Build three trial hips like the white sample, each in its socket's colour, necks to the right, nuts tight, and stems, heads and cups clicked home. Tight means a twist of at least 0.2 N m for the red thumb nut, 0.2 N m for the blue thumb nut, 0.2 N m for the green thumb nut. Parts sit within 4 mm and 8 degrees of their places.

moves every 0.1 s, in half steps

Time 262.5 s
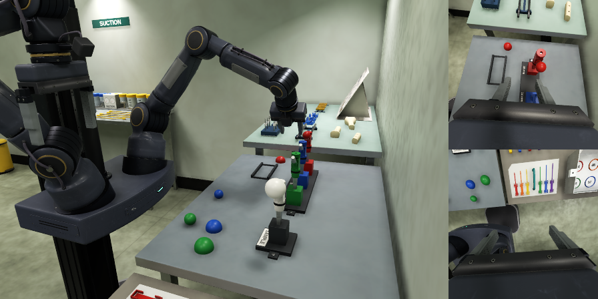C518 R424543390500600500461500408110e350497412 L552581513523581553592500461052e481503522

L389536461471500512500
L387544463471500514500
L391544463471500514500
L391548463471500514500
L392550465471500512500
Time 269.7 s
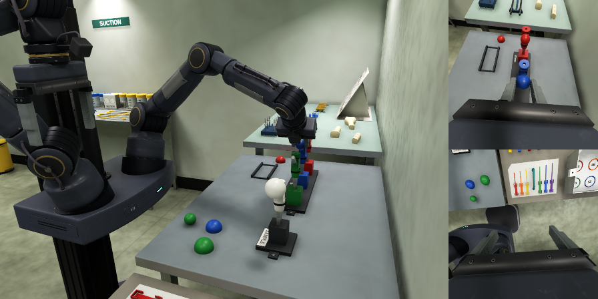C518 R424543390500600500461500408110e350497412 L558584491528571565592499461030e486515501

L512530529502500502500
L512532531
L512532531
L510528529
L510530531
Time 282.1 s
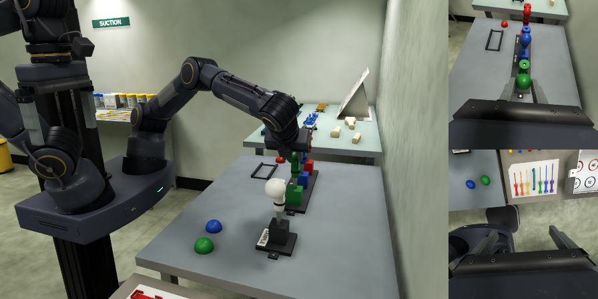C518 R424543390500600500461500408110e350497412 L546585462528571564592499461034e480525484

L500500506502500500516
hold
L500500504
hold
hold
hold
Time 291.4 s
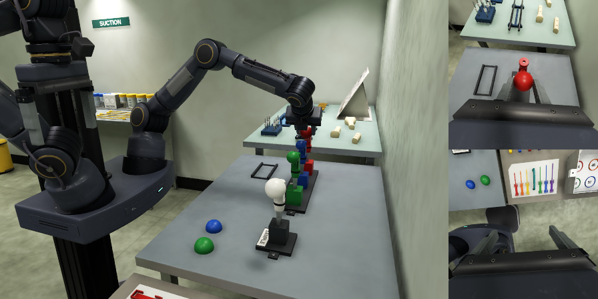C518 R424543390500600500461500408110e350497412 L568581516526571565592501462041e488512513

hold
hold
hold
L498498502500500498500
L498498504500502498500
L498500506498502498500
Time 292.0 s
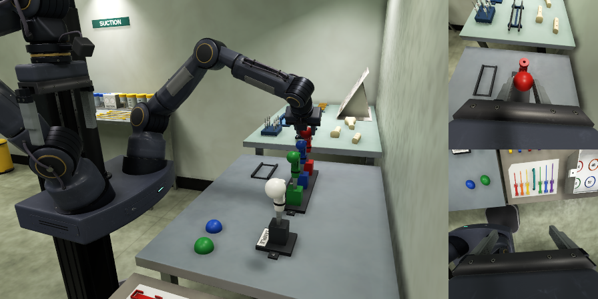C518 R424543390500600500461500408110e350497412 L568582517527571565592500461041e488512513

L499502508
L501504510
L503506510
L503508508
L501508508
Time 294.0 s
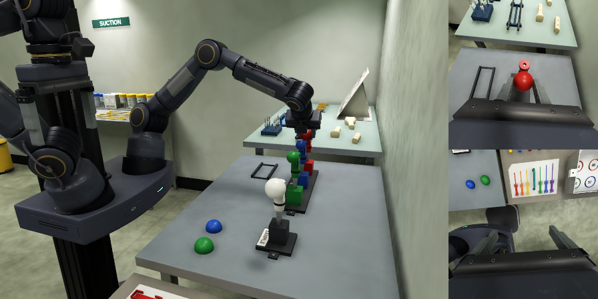C518 R424543391500600500461500408110e350497412 L570585521528571565592499461041e489513515

hold
hold
hold
L500502506500500500517
hold
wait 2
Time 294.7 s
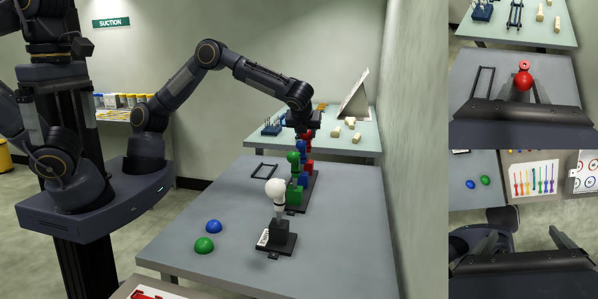C518 R424543390500600500461500408110e350497412 L570585521528571565592499461041e489512515

hold
hold
L498496500
hold
hold
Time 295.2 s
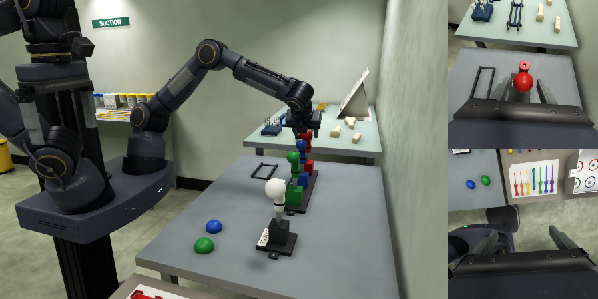C518 R424543390500600500461500408110e350497412 L570585521528571565592499461058e489513515

hold
L495490494
L487480483
L471470464496500502500
L452466446492500503510
L433466430486500505500
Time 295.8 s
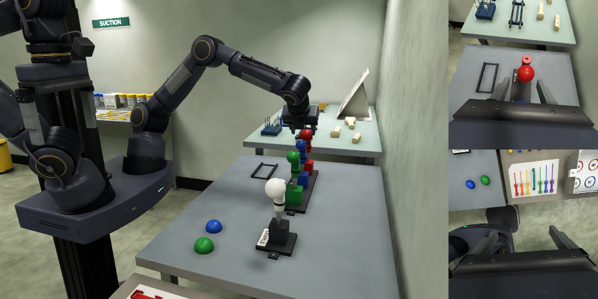C518 R424543390500600500461500408110e350497412 L566581515527573563592499461058e485509514

L418470423481500509500
L410474420479500510500
L408480420477500510500
L408492420475500510500
L404502418475500512500
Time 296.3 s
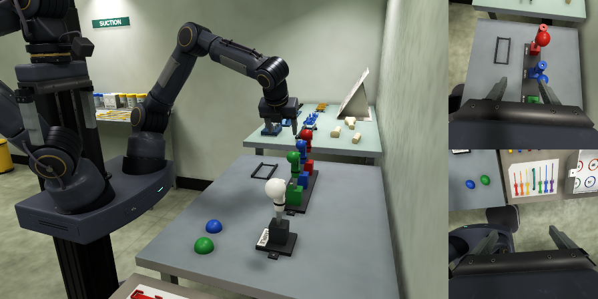C518 R424543390500600500461500408110e350497412 L541574492521586547592499461068e475499516

L404516420477500512500
L406528422477498512500
L410542422477498510500
L414552427477500510500
L419562431477500510500
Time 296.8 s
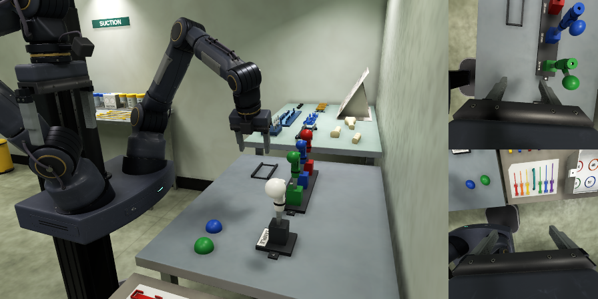C518 R424543390500600500461500408110e350497412 L517583470512595527592499461068e470497515

L423568436479500508500
L423574436481500509500
L427576438481500509500
L427580440479500508500
L430578444481500509500
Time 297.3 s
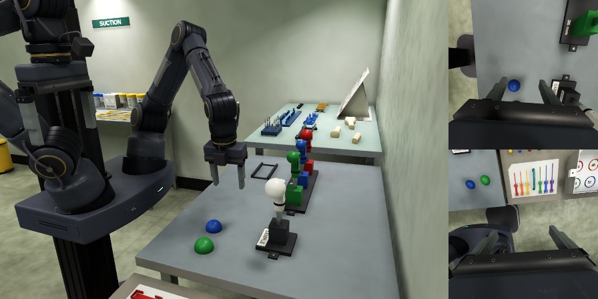C518 R424543390500600500461500408110e350497412 L497603453505599510592500462068e472500507

L442566451483500507500
L455556462488502505500
L472540478492500503500
L487526491496500502500
L496514500
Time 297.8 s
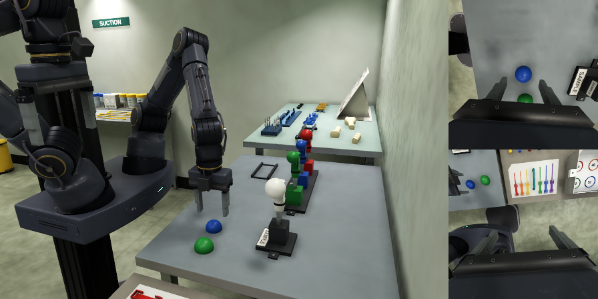C518 R424543390500600500461500408110e350497412 L486617443500600501592500461068e474505499

hold
hold
hold
hold
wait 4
L500510502
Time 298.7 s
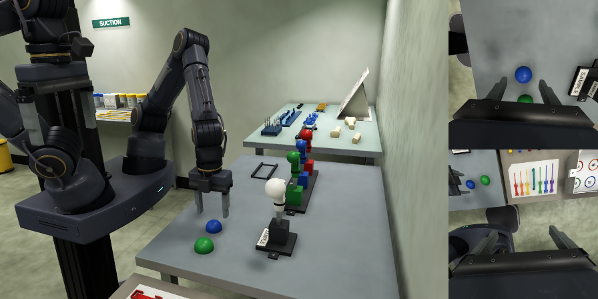C518 R424543390500600500461500408110e350497412 L486618444500600501592500461068e474505499

L500524502498500502500
L500538502
L500542502498500500460
L500534502500500500460
L498520502500498500460
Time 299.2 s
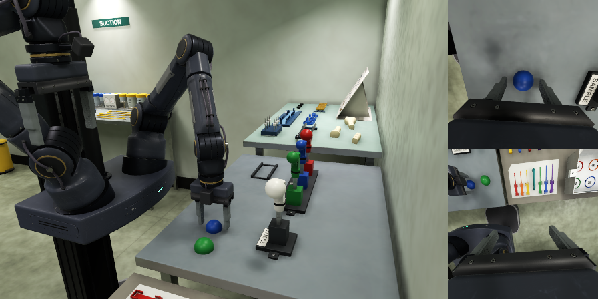C518 R424543390500600500461500408110e350497412 L487627443499600500592501461061e476510495

L498510502
L498502502498500500460
L500500502500502500490
L500500502500500500490
L500500502500500500490
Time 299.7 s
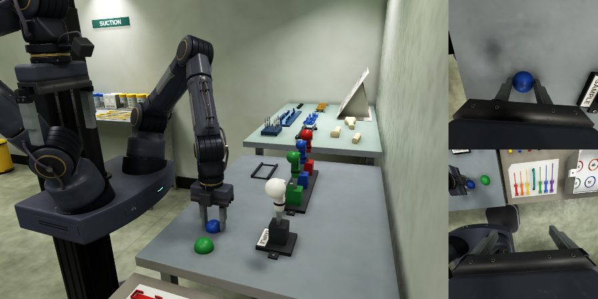C518 R424543390500600500461500408110e350497412 L487628443499600500592501462045e477511494

hold
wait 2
L500486502
L502470502
L509442507502500498500
L521420516506500496500
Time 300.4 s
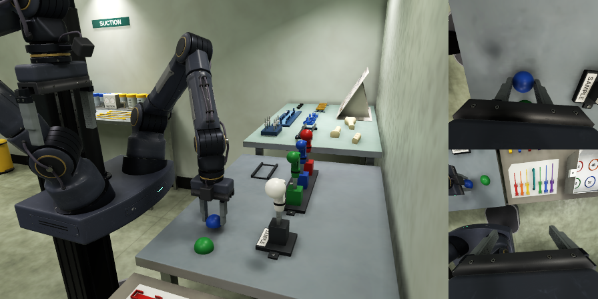C518 R424543390500600500461500408110e350497412 L487624444500600500592501461045e476508498

L536404523512500495500
L550396530517500493500
L556394533519500491500
L557396535519500491500
L561396537521500492500
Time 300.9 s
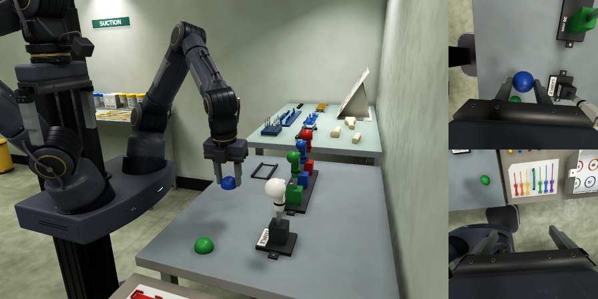C518 R424543390500600500461500408110e350497412 L500595451506599515592500461045e471500507

L567398540523500492500
L571406542523500490500
L578412547525500488500
L588428551529500486500
L600446556533500487500
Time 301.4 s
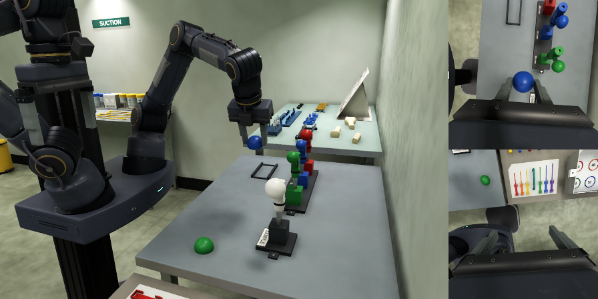C518 R424543390500600500461500408110e350497412 L521570463515592536592500462045e471500506

L606478559533500485500
L607506561533500485500
L601526564531500484500
L593540568529500486500
L571544562521500492500
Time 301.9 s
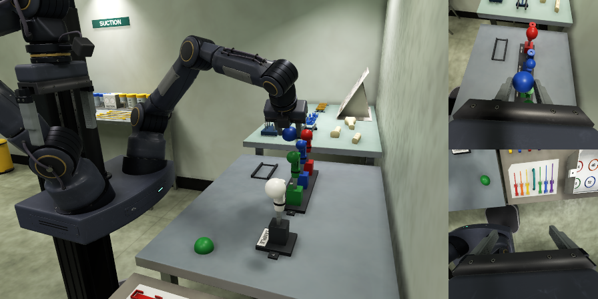C518 R424543390500600500461500408110e350497412 L548572479525575561593500463045e480512498

L550546554512502495500
L527536538
L512524525
L503510512
hold
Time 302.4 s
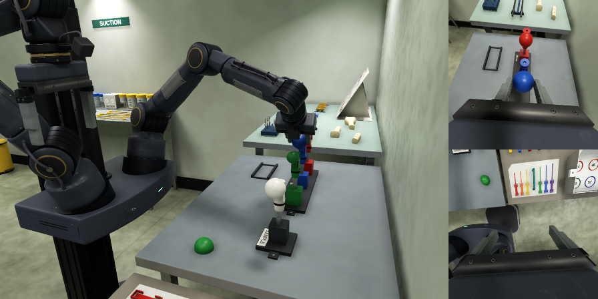C518 R424543390500600500461500408110e350497412 L556580487527571565592500462045e484515499

hold
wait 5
L500500502
L502502502
L504504506
L503506508500498498500
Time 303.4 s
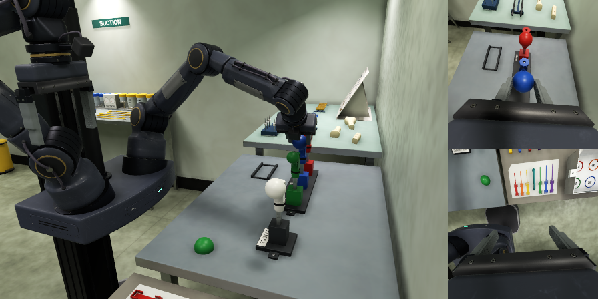C518 R424543390500600500461500408110e350497412 L556581488527571565592500462045e484515499

L501506510
L501506510500500500500
L501506510
L501506508
L501506508
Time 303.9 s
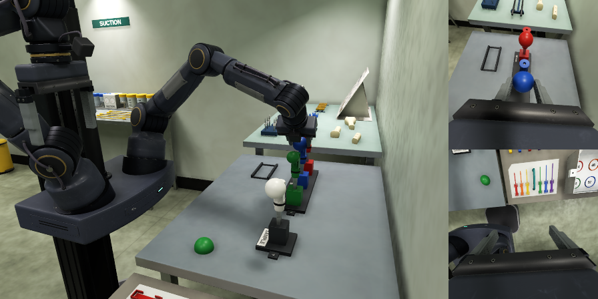C518 R424543390500600500461500408110e350497412 L557583490527571565593500462045e485516499

L501506508
L501506510
L501506510
L501506510
L503508510
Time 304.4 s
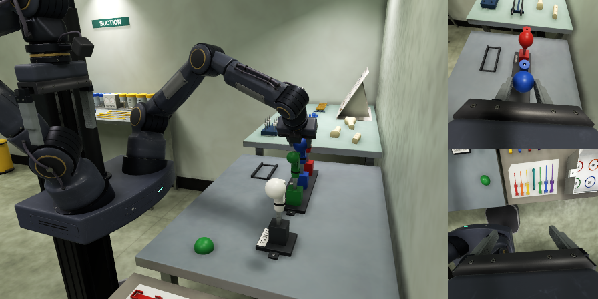C518 R424543390500600500461500408110e350497412 L558584491527571565593500462045e485516500

L503512512
L505514514
L507518519
L506520521
L508524525
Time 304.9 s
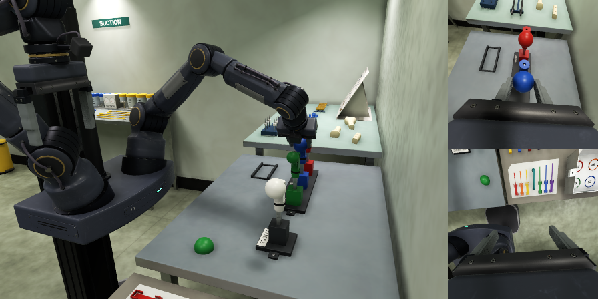C518 R424543390500600500461500408110e350497412 L558584491527571565592499462045e486516500

L510528527
L510530529
L502502504500500500500
hold
L502502504
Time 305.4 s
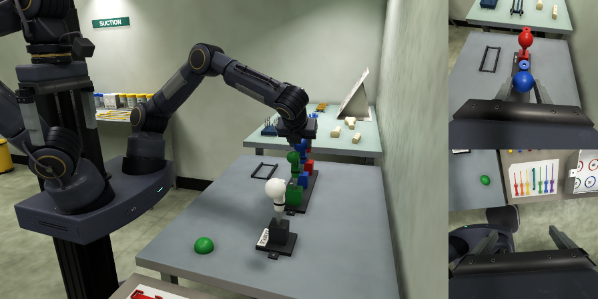C518 R424543390500600500461500408110e350497412 L558584491527571565593500462045e485516500

L502502506500500500500
hold
hold
L500502506500500500517
L500502504
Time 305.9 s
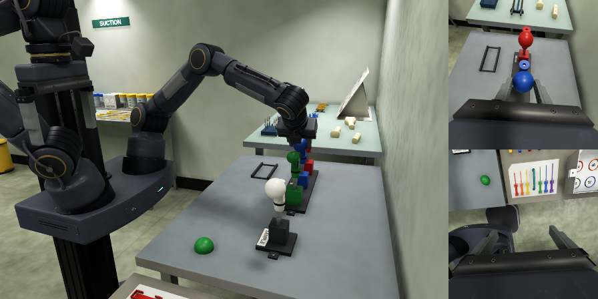C518 R424543390500600500461500408110e350497412 L558584491527571565593500462046e485516500

hold
hold
L498498502
hold
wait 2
L495490494
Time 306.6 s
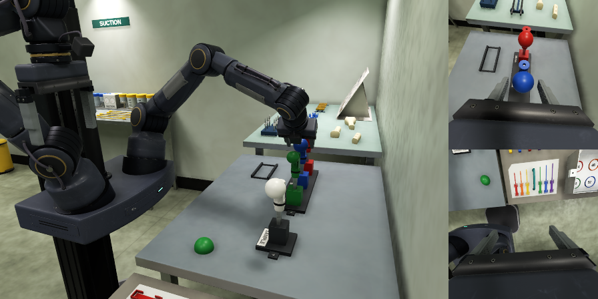C518 R424543390500600500461500408110e350497412 L558585491527571565593500462062e485516500

L488478481
L469468459496500502500
L449462442490500505510
L429462430483500507500
L414468421477500510500
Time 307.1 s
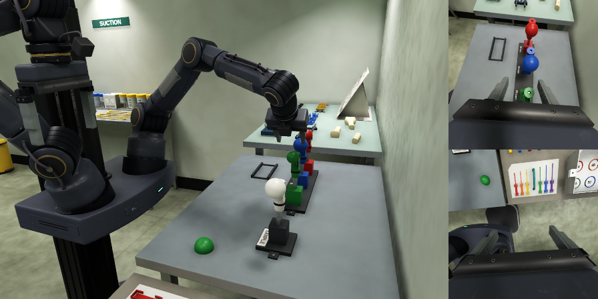C518 R424543390500600500461500408110e350497412 L545576477524578558592500462062e480512498

L406476420475500512500
L404484420473500512500
L404498420473500512500
L400514418471500512500
L402534420473500512500
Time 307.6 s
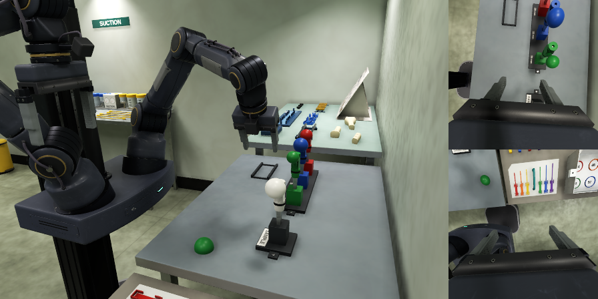C518 R424543390500600500461500408110e350497412 L520576454516592537592500461072e472505499

L410548424475498512500
L412562427475500512500
L419570433475500510500
L421580437477500508500
L425584440479500508500
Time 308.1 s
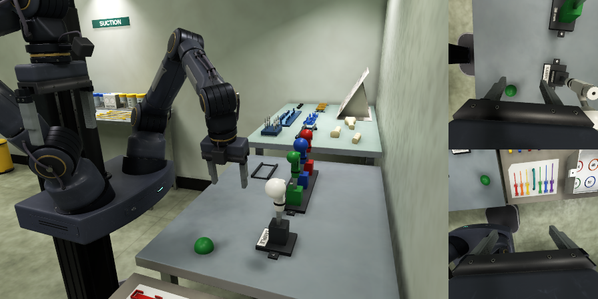C518 R424543390500600500461500408110e350497412 L497594435507598517592500462072e470506494

L429584440479500508500
L432582444479500508500
L440576453481500509500
L453562464485500507500
L472544478492500503500
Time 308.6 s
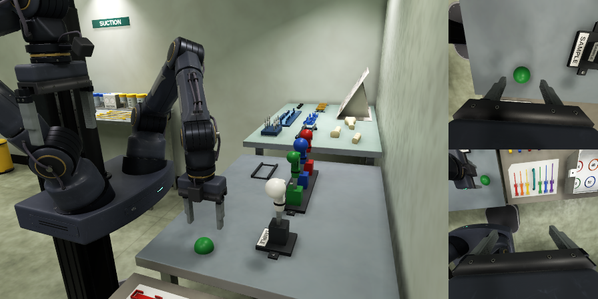C518 R424543390500600500461500408110e350497412 L482614422500600502592501462072e471512486

L485530489494500502500
L496514498
hold
L500498504
hold
L500500502
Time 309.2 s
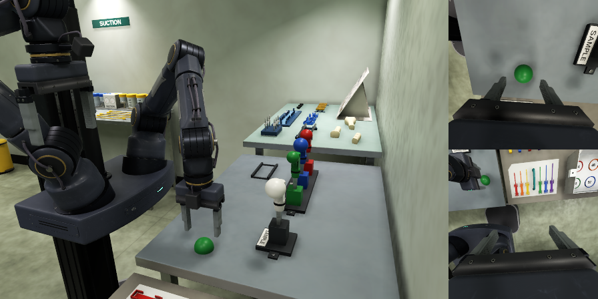C518 R424543390500600500461500408110e350497412 L481617421500600500592500462072e471514485

L500506502
L500514504
L500528504
L500538504
L500538504
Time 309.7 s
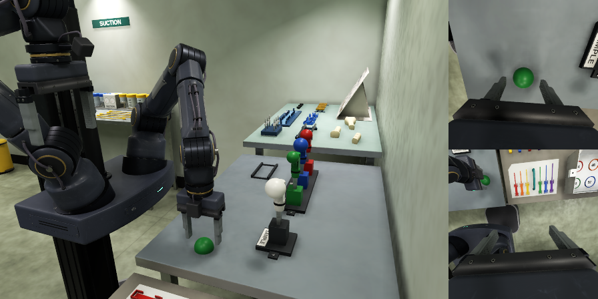C518 R424543390500600500461500408110e350497412 L481624421500600500592500462072e472516483

L500530502500500500460
L500520502500500500460
L500512502500500500460
hold
L498500502500500498460
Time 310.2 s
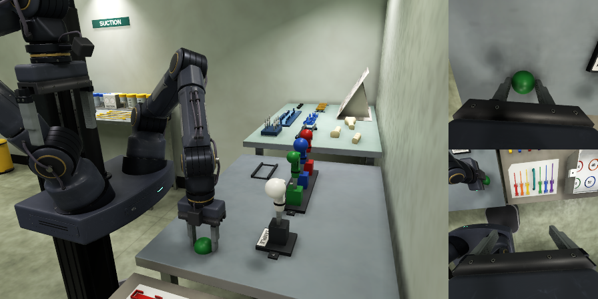C518 R424543390500600500461500408110e350497412 L481628421500600501592501462050e473519481

L498498502500500498460
L498498502500500500490
L500498502500500500490
L500498502500500500490
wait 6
L500498504
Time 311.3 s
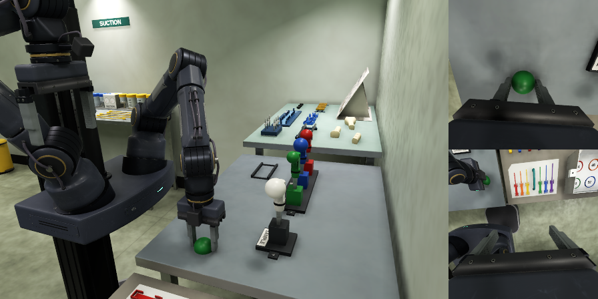C518 R424543390500600500461500408110e350497412 L481628421500600501592500462050e472519480

hold
hold
hold
L500484502
L500466502
L507440507502500498500
